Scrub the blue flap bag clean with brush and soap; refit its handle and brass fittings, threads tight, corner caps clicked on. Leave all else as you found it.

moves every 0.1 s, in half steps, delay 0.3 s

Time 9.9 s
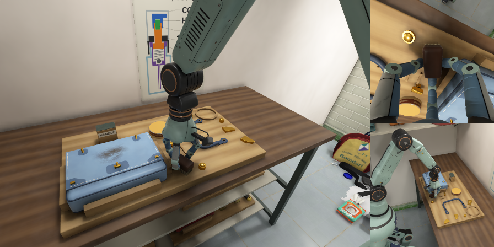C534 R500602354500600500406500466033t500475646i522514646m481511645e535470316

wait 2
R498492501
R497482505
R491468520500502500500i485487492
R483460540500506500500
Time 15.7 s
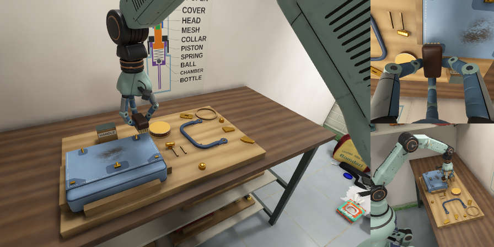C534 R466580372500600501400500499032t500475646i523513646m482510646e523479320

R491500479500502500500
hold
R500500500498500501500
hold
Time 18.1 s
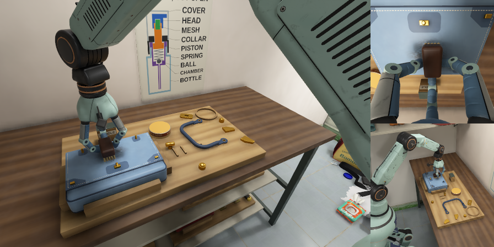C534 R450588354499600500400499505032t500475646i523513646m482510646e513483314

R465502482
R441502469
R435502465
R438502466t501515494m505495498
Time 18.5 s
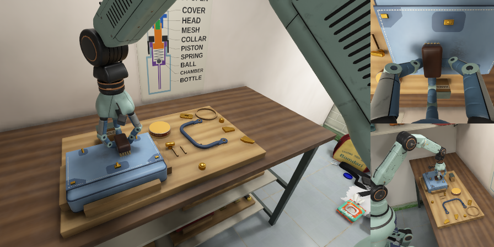C534 R456588357499600500400499505032t500475646i523513646m482510646e518480316

R445502470
R488502495
R537502519
R559502531
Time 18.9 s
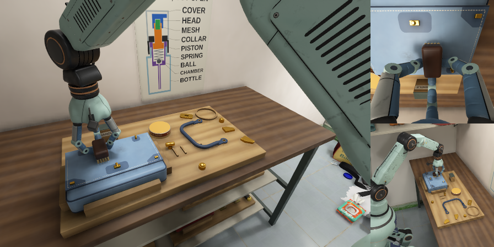C534 R443588350500600500400500505032t500475646i523513646m481510646e511484313

R565502535
R561502533
R554502528
R514502501
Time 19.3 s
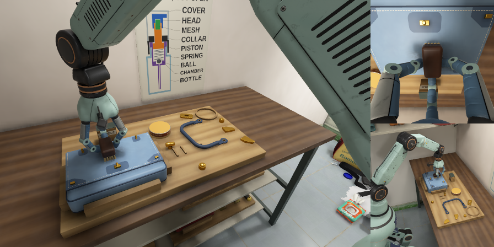C534 R450588354499600500400499505032t500475646i523513646m481510646e513483314

R471502474
R446502459
R442502457
R442502457
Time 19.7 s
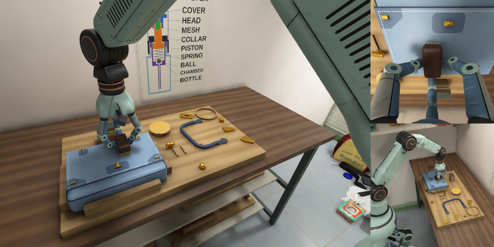C534 R457588357499600500400499505032t500475646i523513646m481510646e518480315

R451502463
R491502486
R534502513
R558502530
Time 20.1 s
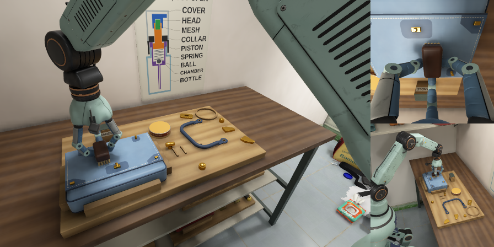C534 R445588348500600500400500505032t500475646i523513646m481510646e512483312

R561502533
R561502533
R551502528
R509502505
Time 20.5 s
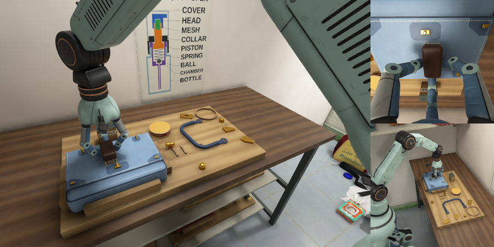C534 R452588351499600500400499505032t500475646i523513646m481510646e515481313

R465502482
R442502470
R439502467
R439502467
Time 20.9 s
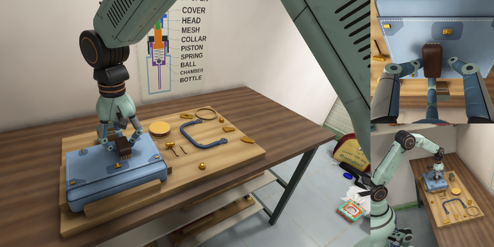C534 R458588354499600500400499505032t500475646i523513646m481510646e519478314

R446502472
R486502493
R532502517
R557502531
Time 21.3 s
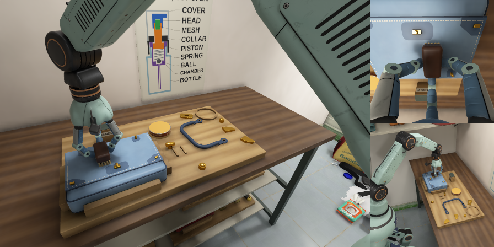C534 R445588347500600500400500505032t500475646i523513646m481510646e512482312

R562502532
R559502531
R555502530
R537502519
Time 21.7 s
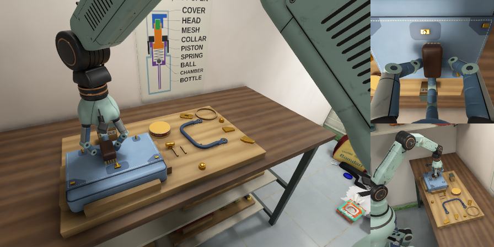C534 R452588351499600500400499505032t500475646i523513646m481510646e514481313

R514502507
hold
hold
R504494499
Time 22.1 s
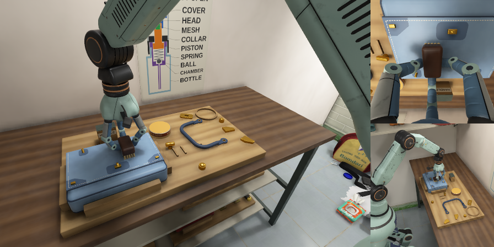C534 R461588356499600500400499505032t500475646i523513646m481510646e520477314

R514488499500496500500
R537480498500490500500
R561478496500484500500
R583478494500478500500
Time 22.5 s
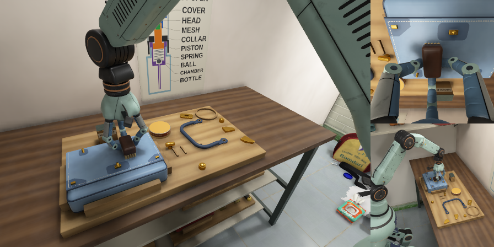C534 R462587356500600500400500504032t500475646i523513646m481510646e521477314

R597482492500474500500t501515494m506496497
R603488493500472500500
R596496494500474497500
R580520494500478497500
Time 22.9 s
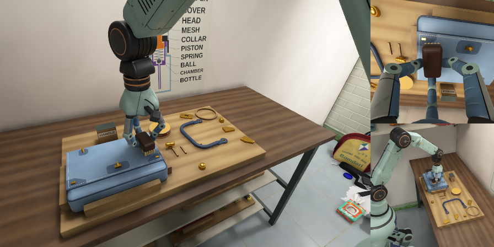C534 R477583355499600500400499491032t500475646i523513646m481510646e529470311

R561546496499482498500
R544570497499486498500
R524576498500492500500
R512564498
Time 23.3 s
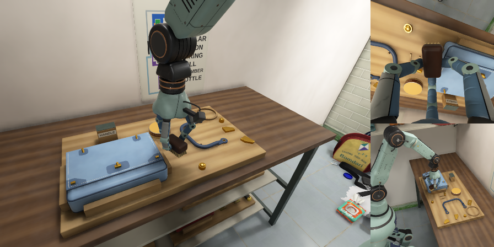C534 R496585353499600500404499472032t500475646i523513646m482510646e540463307

R504546499
R502526499
R500514500
hold
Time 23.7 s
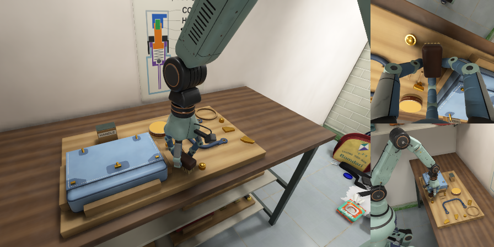C534 R501599353499600500405499467032t500475646i523513646m482510646e537468313

hold
hold
R500500500
R500502500
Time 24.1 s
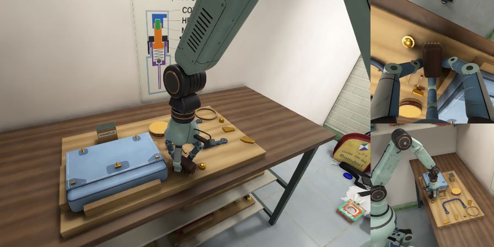C534 R501602353500600500405500468032t500475646i523513646m482510646e535469315

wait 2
Rt501511496i489490495m504497498
Rt500504499i496496499m501499500
Rt500499500i501500500m499501500
Rt500497500i503501500m497502500
Rt500495500i504502500m496502500
Rt500493500i507503500m491505500
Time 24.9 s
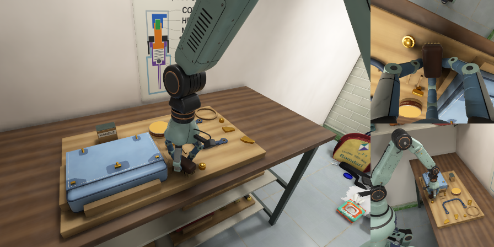C534 R501602353500600500405500468033t500474646i523514646m481511646e535469315

Ri505503500
Rt500497500i502501500
hold
hold
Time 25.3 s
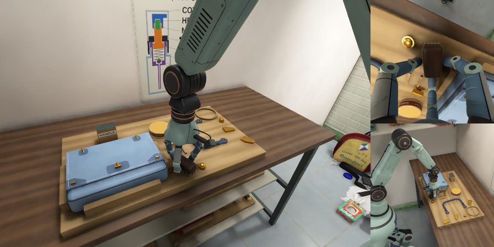C534 R501602353500600500405500468046t500468647i528516646m475514646e535470315

R500492500
R500482500
R501464502
R501450504
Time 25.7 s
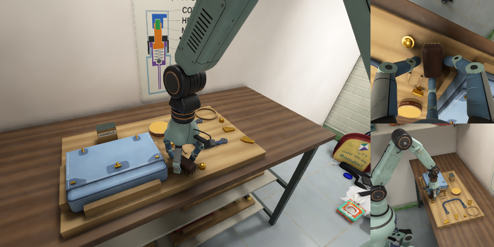C534 R501602353500600500405500468051t500466647i529517646m471516646e535470315

R501452507
R502462512
R503484513
R502502512
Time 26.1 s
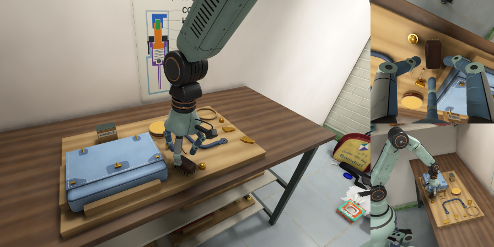C534 R501594354499600500405499468051t500466647i529517646m471516646e538466312

R501506507
hold
hold
hold
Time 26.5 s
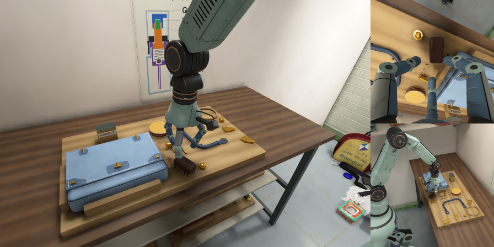C534 R502591356499600500405499468051t500466647i529517646m471516646e540465310

Rt500498501i502501501m498502501
Rt500486504i512507504m488507504
Rt500472504i527516504m474515504
Rt500459500i536521500m467519501
Rt500466497i531518497m468518497
Rt500479496
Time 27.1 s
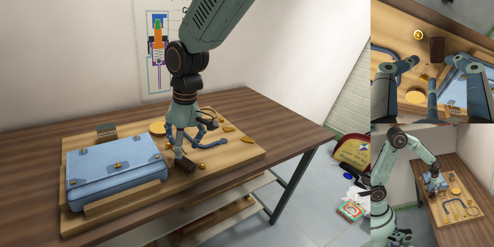C534 R502591356499600500405499468065t500459649i535520649m465520649e540465311

Rt500491497i508505497
hold
Rt500498499
hold
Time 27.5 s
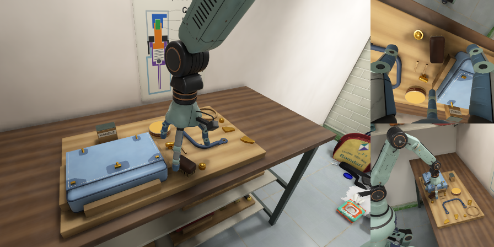C534 R502591356499600500405499468142t500420648i569540648m431540648e540465311

R501500502t500513501i490494500m510495500
R501502504500502500500t500513500
R502502509500506500500t500512500i491494500m509495500
R503502516500510500500t500507499i491495499m508495499
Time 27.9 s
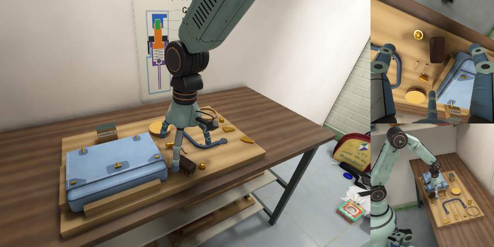C534 R502591356499600500405499468142t500418646i570541647m429540647e540465311

R504502517500512500500t500505500i491495500m509495500
R505504519500512500500t500505500i491495500m509495500
R504504520502512499500t500506500i490494500m509495500
R504504520500514500500t500507500i490494500m509495500
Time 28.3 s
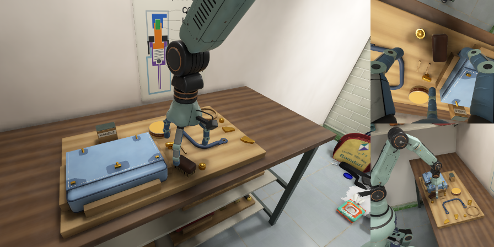C534 R502592358499600500404499473116t500433647i557533647m442533647e540466312

R504504520500514500500t500507500i490494500m509495500
R504502520500512500500t500508500i490494498m509494500
R504502520500512500500t500508500i490494494m510494497
R505504519500514500500t500508500i490494490m510494493
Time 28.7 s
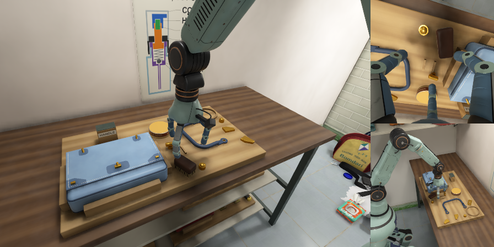C534 R503592363500600500402500482095t500441647i546526647m453527647e539467314

R504504520500514500500t500508500i489494488m510494489
R504504520500512500500t500511495i496498494m510494488
R504502520502514499500t500512491i496498495m504498494
R505502522502514499500t500512489i497499498m503498496
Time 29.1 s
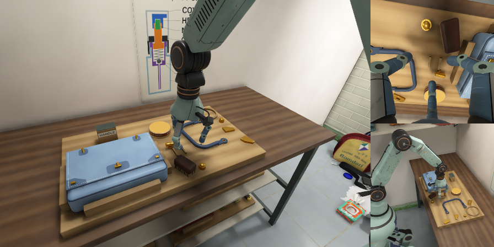C534 R504593367500600500400500492069t500450647i533519640m465520643e539469317

R505504519500512500500t500511492i499499499m500500499
R505504519500512500500t500506500i496497498m505497497
R504502520500514500500t500496503i499499499m501499499
R504504520500514500500t500498500
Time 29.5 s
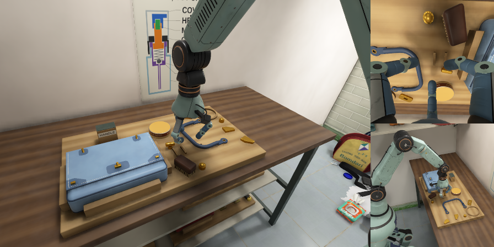C534 R505594372500600500400500502049t500465637i527516633m472516634e539470319

R504504520500514500500t500502494
R504504520500512500500t500503497i497498499m503499499
R504502520500512500500t500506497i492496496m508496496
R505502519500514500500t500499500i499500500m501500500
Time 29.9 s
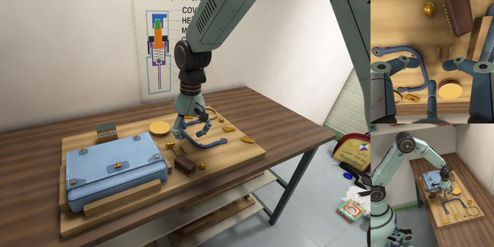C534 R506594376500600500401500513046t500466637i526515632m474514632e539472322

R505504519500514500500t500501498i503502501m497502501
R504504520500512500500
R504504520500512500500
R504504520502514499500
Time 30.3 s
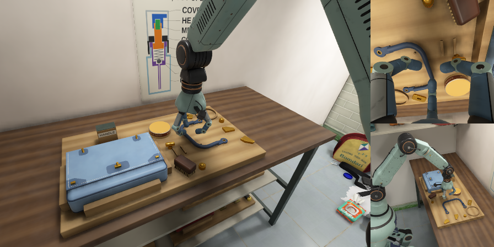C534 R507595380500600500403500523038t500470634i522513631m478513631e539474324

R504504520502514499500
R505502519500512500500
R504502517501510502500
R503502510501508502500
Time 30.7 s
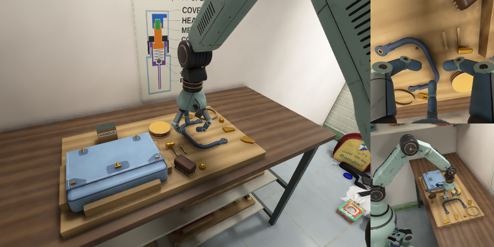C534 R508596385500600500405500532044t500470632i526515632m474515632e538476327

R501502504500504500500
hold
R498500501
hold
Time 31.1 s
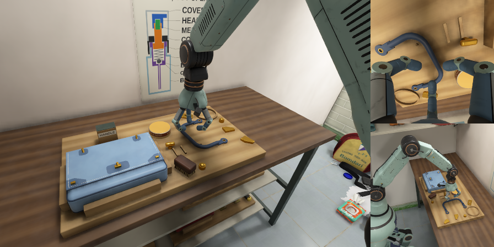C534 R509596388500600500408500539044t500470632i526515632m474515632e539478329

hold
R500512500
R500524500
R500540500
R500548500
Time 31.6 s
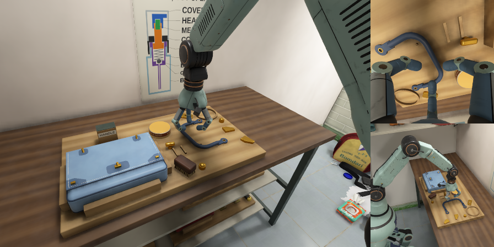C534 R509596388500600500408500539044t500470632i526515632m474515632e538478329

R499544498
R500532500
R502520499
R500510500
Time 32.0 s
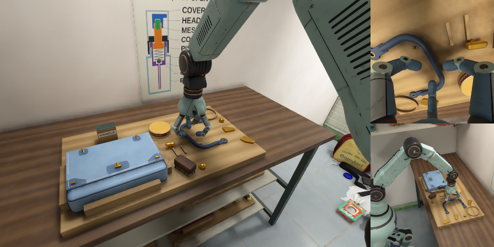C534 R509604388500600500408500538044t500470632i526515632m474515632e537482332

R500506500
R500502500
Ri500500501m500500501
hold
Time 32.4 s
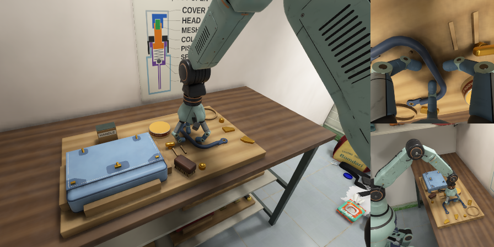C534 R509609388500600500408500538044t500470632i526515632m474515632e536484334

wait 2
R500500500t500506500i496498500m504498500
hold
Ri496497500m504498500
Rt500503500i496497500m504498500
Rt500502500i496498500m504498500
Rt500502500i496498500m504498500
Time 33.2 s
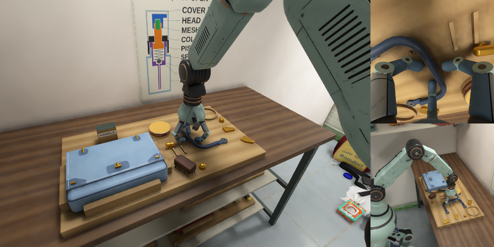C534 R509609388500600500408500538038t500474632i524514633m476514632e536484334

Rt500503500i496498500m504497500
Rt500503500i496498500m504497500
Rt500503500i496498500m504497500
Rt500503500i496497500m504498500
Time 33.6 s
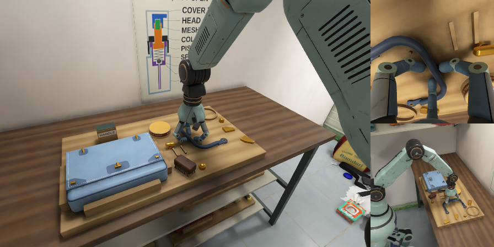C534 R509609388500600500408500538029t500477632i519511632m480512632e536484334

Rt500504500i501500500m505498500
Rt500504500i501501500m505498500
Rt500499500m505498499
Rm505498499
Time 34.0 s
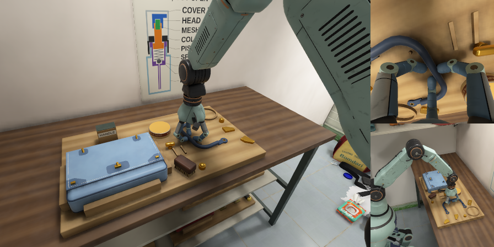C534 R509609388500600500408500538021t500481632i516509633m484509633e536484334

Rm505498499
Rm505498500
Rm505498500
Rm505498499
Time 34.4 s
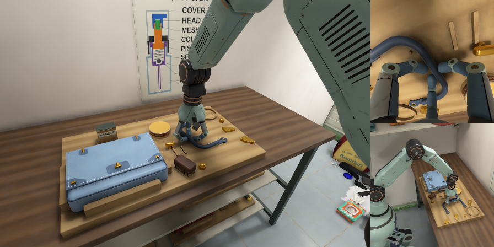C534 R509609388500600500408500538019t500482633i518510633m487506633e536484334

Rt500502499i497499498m503499498
Rt500505497i492496495m506497494
Rt500508496i488494493m510495492
Rt500507496i487494492m511495491
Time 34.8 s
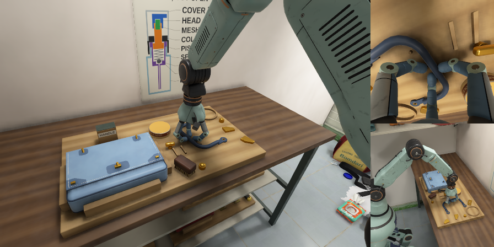C534 R509609388500600500408500538018t500481633i518510633m490505634e536484334

hold
Rt500504498i488494493m510498494
hold
Rm510499495
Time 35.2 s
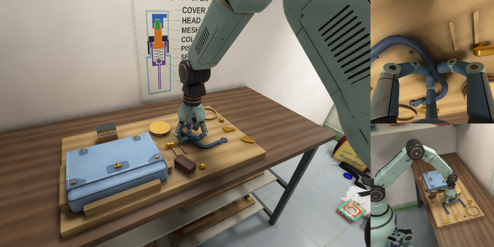C534 R509609388500600500408500538010t500487630i516508632m492500630e536484334

hold
Rt500504498
hold
R500498500
R497492500500502500500
R490482498500508500500
R469468497500520500500
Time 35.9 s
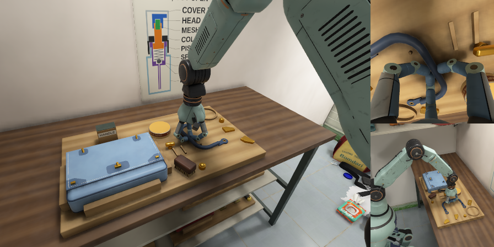C534 R509609388500600500408500538010t500487630i516508632m493500631e536484334

R447458495500534500500
R428454492500550500500i488493493m510500494
R414454490500560500500
R409454490500562500500
